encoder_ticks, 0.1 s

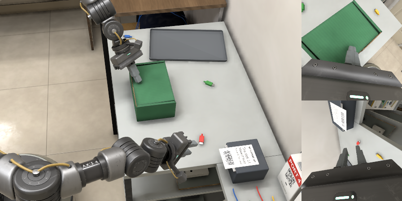R joints 97 44 -110 74 -24 5 9, 775 -319 134, 69 39 -61, -54 -28 -79, 26. L joints 109 15 -126 89 -25 3 -63, 655 28 101, 36 -47 -81, -80 -60 0, 0. Torso joints 736. Base. Camera 544 -898 1120, 11 62 -78, 99 -16 1
3152,2552,795,2892,1774,2105,2145,26,3287,2216,611,3063,1760,2087,1331,0,736,0,0,2048

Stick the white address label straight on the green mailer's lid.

3103,2585,827,2899,1834,2029,2188,26,3284,2215,610,3059,1760,2092,1331,0,735,0,0,2048
